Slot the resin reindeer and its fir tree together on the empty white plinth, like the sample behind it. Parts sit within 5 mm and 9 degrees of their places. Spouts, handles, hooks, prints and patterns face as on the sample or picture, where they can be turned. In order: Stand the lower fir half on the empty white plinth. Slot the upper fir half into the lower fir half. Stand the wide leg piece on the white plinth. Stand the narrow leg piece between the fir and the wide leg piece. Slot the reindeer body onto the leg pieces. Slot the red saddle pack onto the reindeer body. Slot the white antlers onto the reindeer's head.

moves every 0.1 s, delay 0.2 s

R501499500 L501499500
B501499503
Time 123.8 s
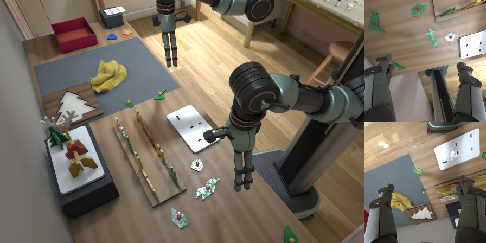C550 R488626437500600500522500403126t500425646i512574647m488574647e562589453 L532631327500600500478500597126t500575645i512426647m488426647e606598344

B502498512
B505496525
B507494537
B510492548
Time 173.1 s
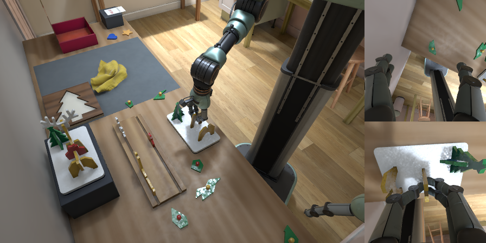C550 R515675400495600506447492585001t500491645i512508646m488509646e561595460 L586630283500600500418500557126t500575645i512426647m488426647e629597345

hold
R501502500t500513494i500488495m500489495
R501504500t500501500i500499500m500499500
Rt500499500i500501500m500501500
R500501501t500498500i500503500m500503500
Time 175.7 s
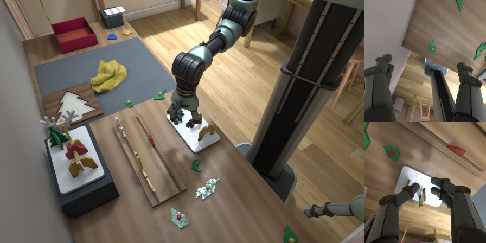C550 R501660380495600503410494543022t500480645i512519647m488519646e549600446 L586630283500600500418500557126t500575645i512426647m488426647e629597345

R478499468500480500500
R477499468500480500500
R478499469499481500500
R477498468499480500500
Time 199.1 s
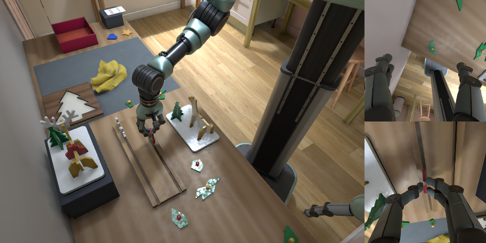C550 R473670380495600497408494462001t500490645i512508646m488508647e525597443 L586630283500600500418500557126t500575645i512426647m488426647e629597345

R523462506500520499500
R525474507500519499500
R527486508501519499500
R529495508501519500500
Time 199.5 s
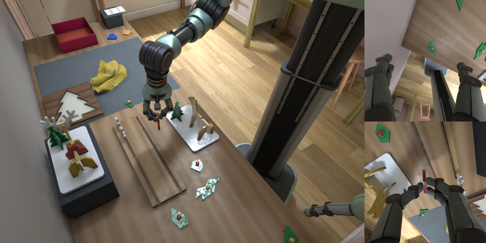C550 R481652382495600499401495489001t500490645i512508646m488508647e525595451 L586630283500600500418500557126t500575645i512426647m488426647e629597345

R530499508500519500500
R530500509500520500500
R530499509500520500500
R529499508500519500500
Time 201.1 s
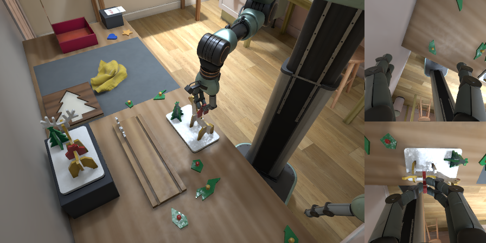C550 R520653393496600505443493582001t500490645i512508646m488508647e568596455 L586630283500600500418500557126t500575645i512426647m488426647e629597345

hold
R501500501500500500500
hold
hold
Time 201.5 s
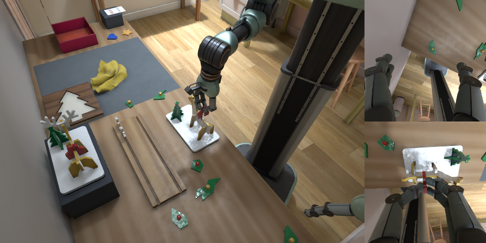C550 R520654393496600506446493584001t500490645i512508646m488508647e569595454 L586630283500600500418500557126t500575645i512426647m488426647e629597345

R499502501500499499500
R499505501501498497500
R499507501
R500508501
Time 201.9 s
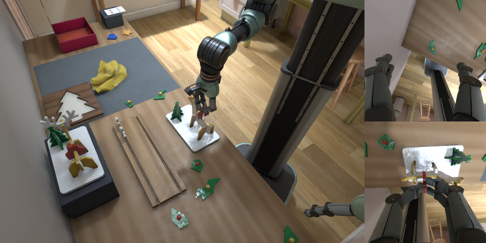C550 R520655393497600506445493583001t500490645i512508646m488508647e568595454 L586630283500600500418500557126t500575645i512426647m488426647e629597345

R500509501t500524486m500477487
R501511501
R501512501
R501513501
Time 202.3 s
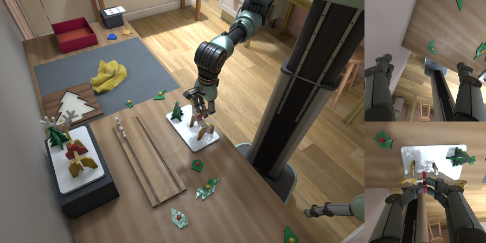C550 R520659393499600507444494583000t500490645i512508646m488507647e566596454 L586630283500600500418500557126t500575645i512426647m488426647e629597345

R501512501
R501510502
R501509502
R501508502
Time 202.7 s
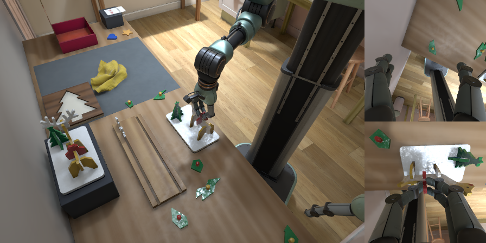C550 R520663393498600507444494583000t500490645i512508646m488507647e566596454 L586631283500600500418500557126t500575645i512426647m488426647e629597345

hold
R501504501
hold
hold
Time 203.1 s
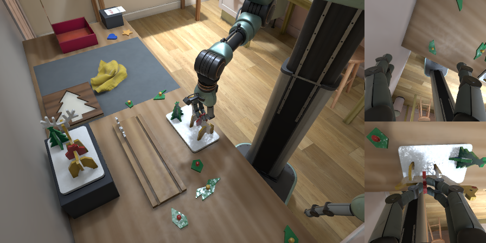C550 R520665393498600506444494583000t500490645i512508646m488507647e566596454 L586630283500600500418500557126t500575645i512426647m488426647e629597345

R501501501t500519490i500485493m500482491
R501500501t500506497i500495498m500494497
Rt500499500i500501500m500501500
Rt500498500i500502500m500502500
Rt500497500i500503500m500503500
Rt500496500i500504500m500504500
Rt500494500i500505500m500507499
Rt500493501m500505500
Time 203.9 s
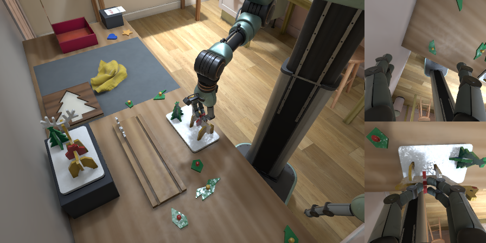C550 R520665393499600507444494583006t500488645i512511646m488510647e566596454 L586630283500600500418500557126t500575645i512426647m488426647e629597345

Rt500493501
Rt500494501m500502500
R501499500t500494501m500502500
R501493500t500498501m500501500
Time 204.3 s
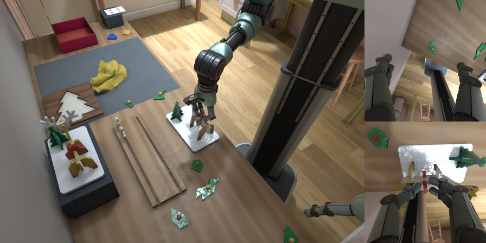C550 R520665393499600507444494583015t500483644i512515646m488515647e566596454 L586630283500600500418500557126t500575645i512426647m488426647e629597345

R500484501t500503500i500497499m500497499
R500471501500499500500t500511497i500493498m500491498
R498463501499497500500t500517493i500488495m500487495
R493468501499492500500t500500501i500501500m500501500
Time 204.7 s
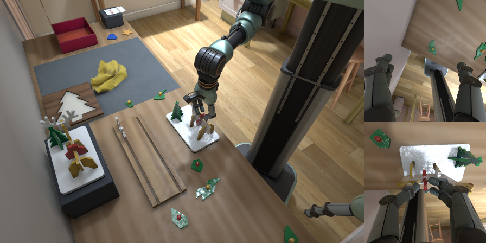C550 R520661393499600507444494583016t500482645i512514646m488515646e566596454 L586631283500600500418500557126t500575645i512426647m488426647e629597345

R486479502499486499500t500494503i500506502m500507502
R477490502498482499500
R469496502498480499500i500505502
R461500502498480499500
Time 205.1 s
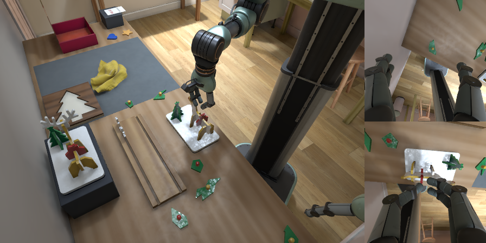C550 R516649393498600505433495574010t500486645i512513645m488513646e561596457 L586630283500600500418500557126t500575645i512426647m488426647e629597345

R458500503498481499500
R456499503497480499500
R457499502497480500500
R457499502497480500500
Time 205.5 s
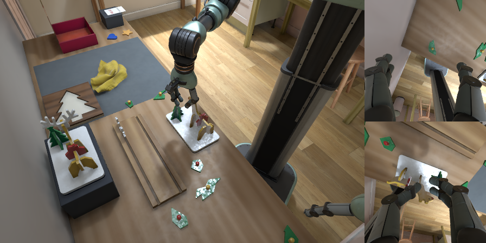C550 R499649394499600501415498552015t500483645i512516647m488516646e537593464 L586630283500600500418500557126t500575645i512426647m488426647e629597345

R457499502498480500500
R457499503498480501500
R456499503498480501500
R457499503497480501500
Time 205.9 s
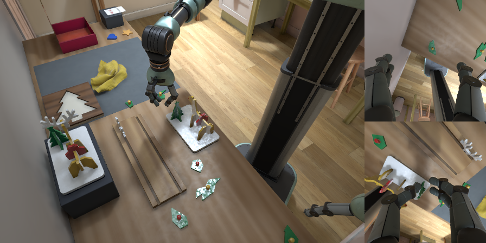C550 R481649395500600498403500526015t500483645i512516647m488516646e518585468 L586630283500600500418500557126t500575645i512426647m488426647e629597345

R458499503497480501500
R457499503497480501500
R457499502498480502500
R458501502498480502500
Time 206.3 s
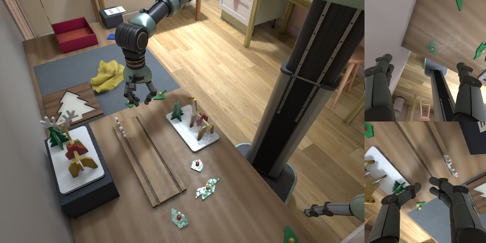C550 R463649396500600494400500498015t500483645i512516647m488516646e507579466 L586630283500600500418500557126t500575645i512426647m488426647e629597345

R460506502498480502500
R466516502498480502500
R473524502498481503500
R483524502498483503500
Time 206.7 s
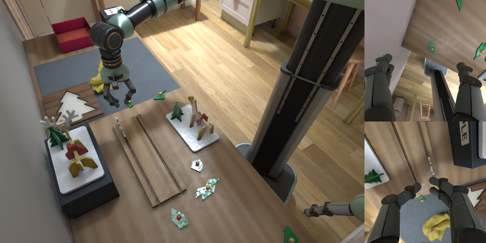C550 R445651397501600490404498470015t500483645i512516647m488516646e500577459 L586630283500600500418500557126t500575645i512426647m488426647e629597345

R490517501498487502500
R496508501499493502500
hold
hold
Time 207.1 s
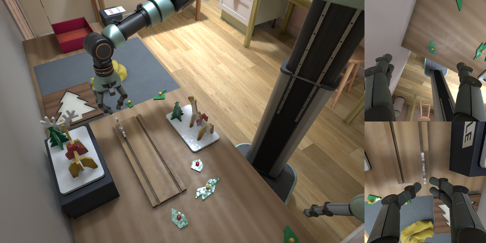C550 R438660397501599488413495451015t500483645i512516647m488516646e499580451 L586630283500600500418500557126t500575645i512426647m488426647e629597345

R502498500500500500500
hold
R501500500t500497500i500503500m500503500
R501505500
R502512500t500497500
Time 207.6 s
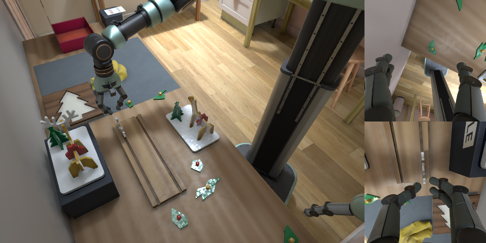C550 R438661397500599488414494450015t500483645i512516647m488516646e500581450 L586630283500600500418500557126t500575645i512426647m488426647e629597345

R502524500
R501533500
R501535500
R502530500
